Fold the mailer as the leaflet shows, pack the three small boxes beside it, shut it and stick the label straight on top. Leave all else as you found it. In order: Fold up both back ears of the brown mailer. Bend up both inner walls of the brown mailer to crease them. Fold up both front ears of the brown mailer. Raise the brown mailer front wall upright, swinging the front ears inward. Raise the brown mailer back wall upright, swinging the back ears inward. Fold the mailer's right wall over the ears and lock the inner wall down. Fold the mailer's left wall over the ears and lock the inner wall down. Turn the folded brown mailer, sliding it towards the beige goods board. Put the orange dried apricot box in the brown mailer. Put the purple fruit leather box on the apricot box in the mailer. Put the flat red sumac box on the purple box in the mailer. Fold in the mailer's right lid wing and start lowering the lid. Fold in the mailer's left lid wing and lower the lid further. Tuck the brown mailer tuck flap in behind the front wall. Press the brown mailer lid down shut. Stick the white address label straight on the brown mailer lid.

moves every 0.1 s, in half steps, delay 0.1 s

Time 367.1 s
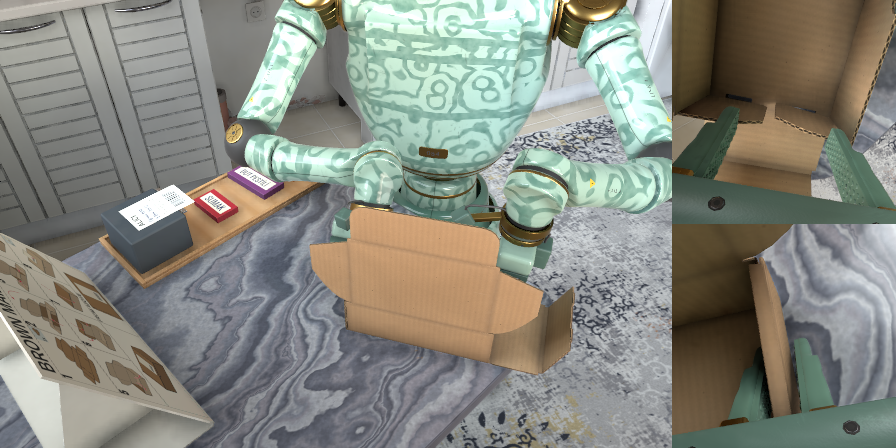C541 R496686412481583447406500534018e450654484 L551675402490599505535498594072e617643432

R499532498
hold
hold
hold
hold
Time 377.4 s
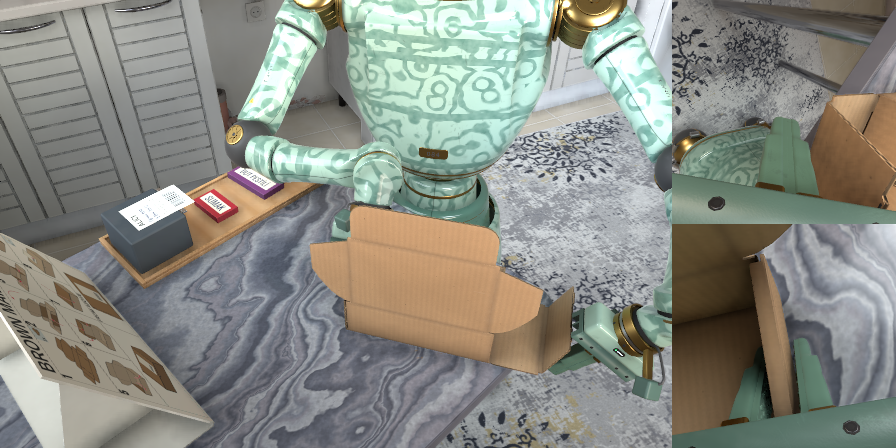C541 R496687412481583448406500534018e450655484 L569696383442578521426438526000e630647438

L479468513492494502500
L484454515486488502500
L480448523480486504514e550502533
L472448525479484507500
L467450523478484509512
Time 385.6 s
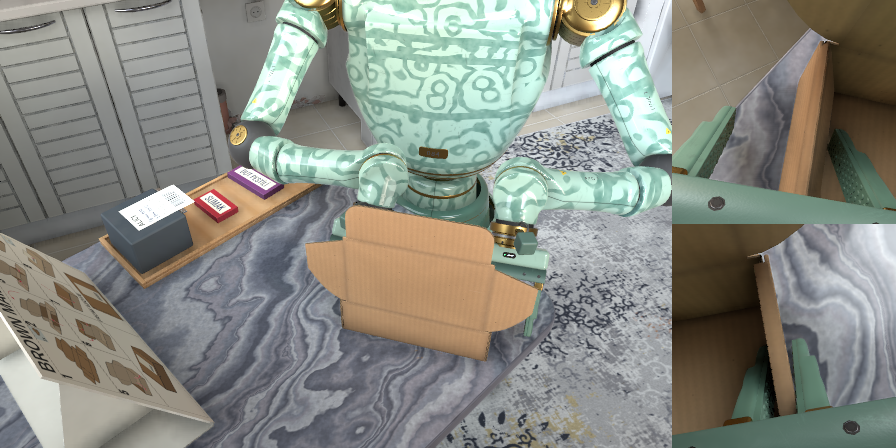C541 R494687413473582450406489533015e452654483 L551686394484580443405503532075e628657446

L496520501493500490500
L498518501493498492473
hold
L510516493490496495500
hold
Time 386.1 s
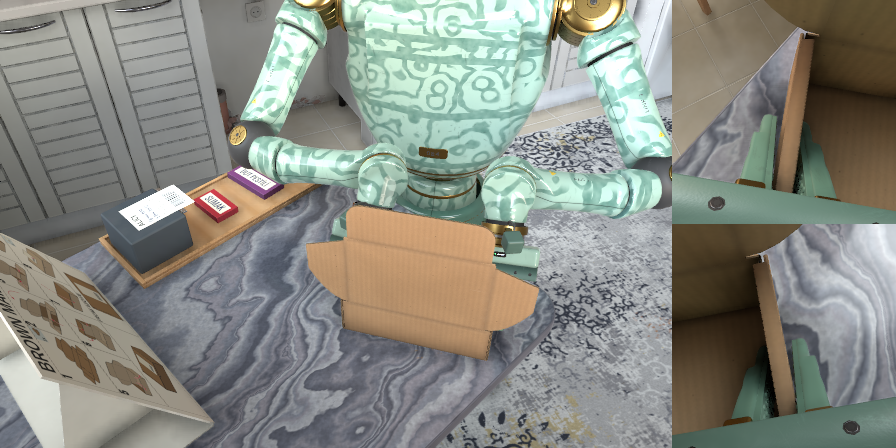C541 R494687413473582450406490533015e452654483 L549687395487581443406509534014e625658446

hold
L510516493494496495500
hold
hold
L510522493
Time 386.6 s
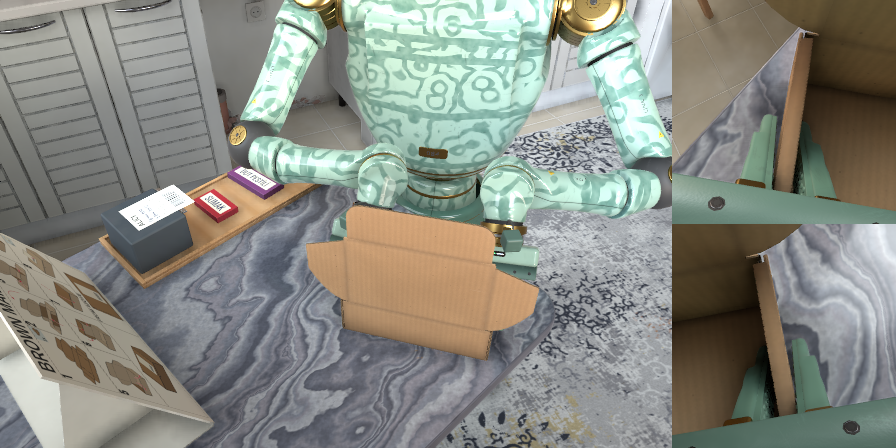C541 R494687413473582450406490533015e452654483 L549687395487580442406509533014e625659446

L510526493
L510532493
L510534493
hold
hold
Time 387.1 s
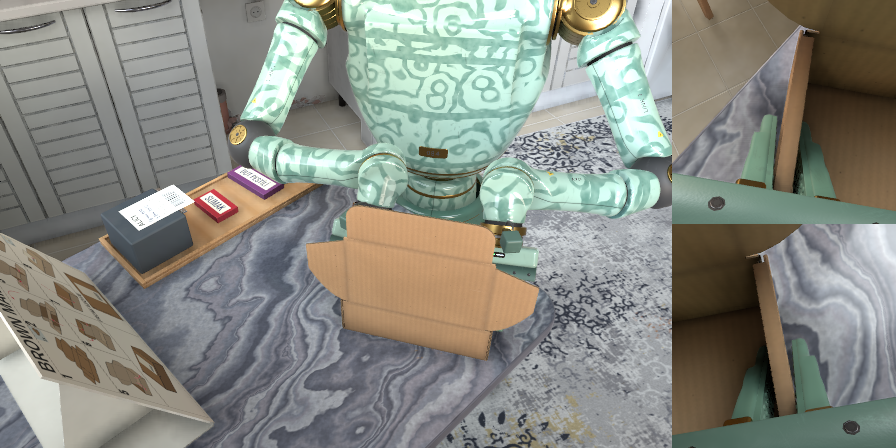C541 R494687413473582450406490533015e452654483 L549688395487580441406509533014e625659446

hold
hold
R500510500493498492507e481496508 L502516499504496507497
R506504500490498482500 L497504503510496518500
R506504500491498486507 L495500504507498515497
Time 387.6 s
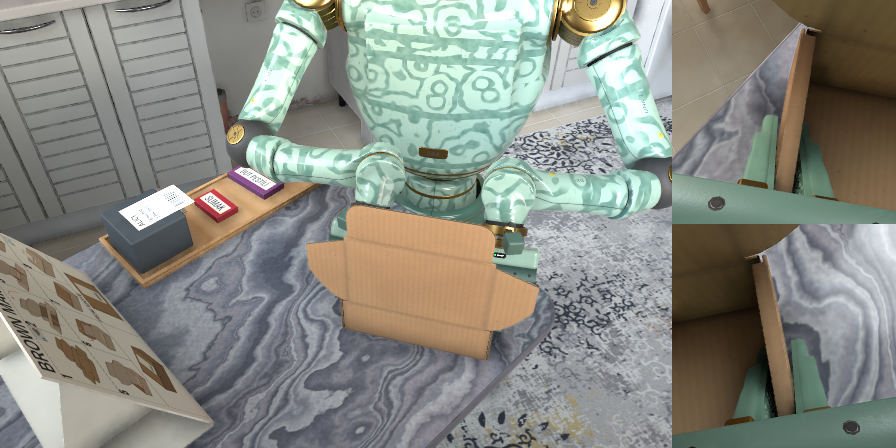C541 R494687413477583449406494533013e451654483 L549688396485582444405505532012e625659446

hold
R501504502495498497507 L498500501499500503497
L498502501
R503506501498498501507
R503506501498498501500
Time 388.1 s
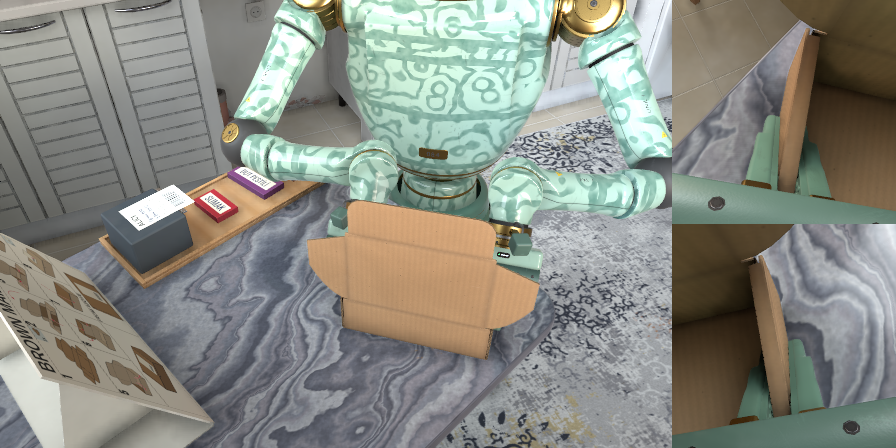C541 R495686413481582447406500533010e448654485 L549688396482582445405500532009e626659447

B500501499
B499506492
B497515479
B495526463
B494536449
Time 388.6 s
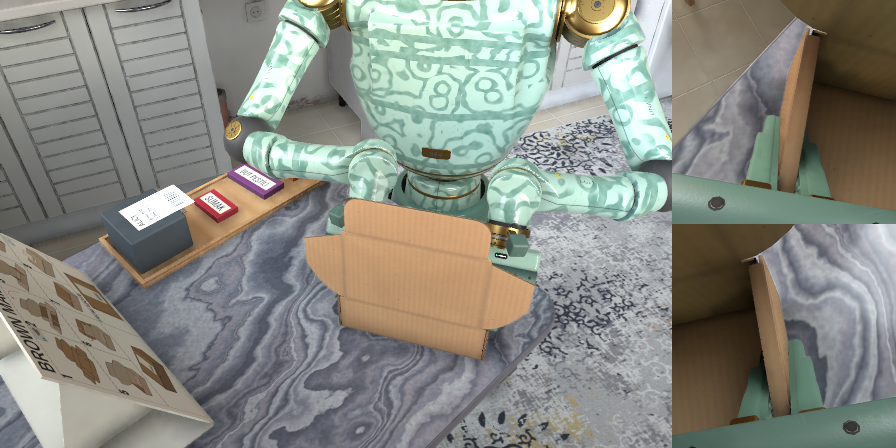C541 R494686415479583448407500537009e450654487 L547688395480582446407500536009e627659445

B494544438
B493550429
B493553425
B493553425
B493551428
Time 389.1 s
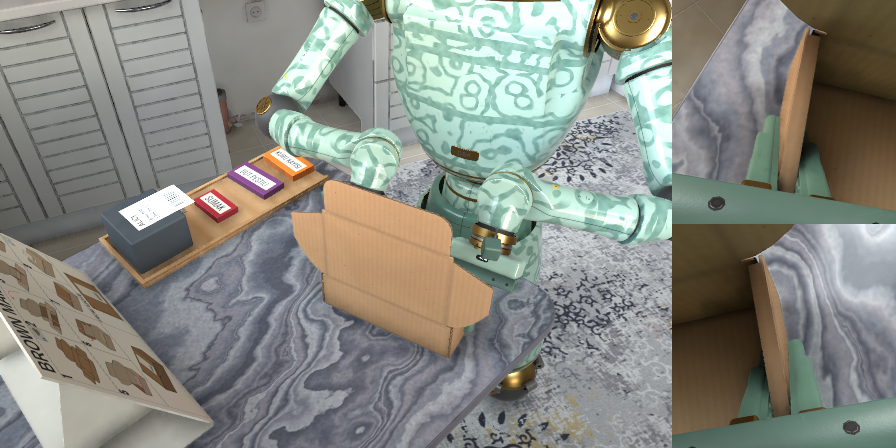C541 R489686429466582455420500560009e466654511 L535688396466582453419500559009e625659421

B493546435
B494539445
B495530458
B497520472
hold
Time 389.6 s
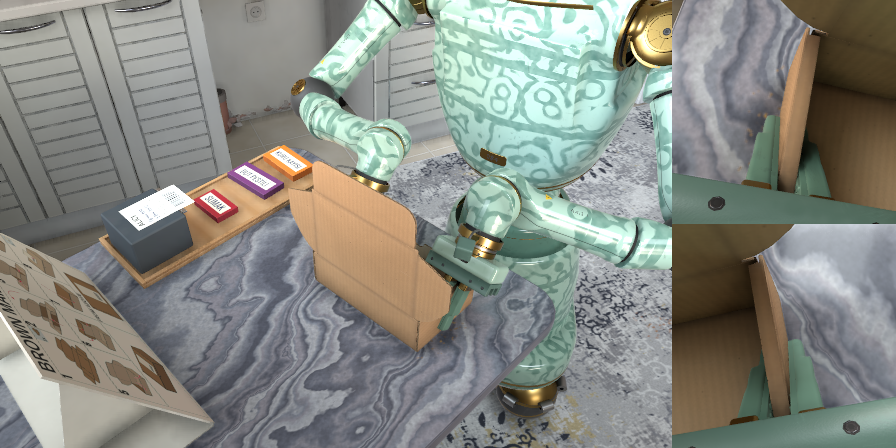C541 R488686438459583462431499573009e479654523 L528688398459582460431500572009e621659408

hold
hold
R500500500498498501517 L499500503500500500517 B500501499
R500496500 L501496502
R503478501 L503484501
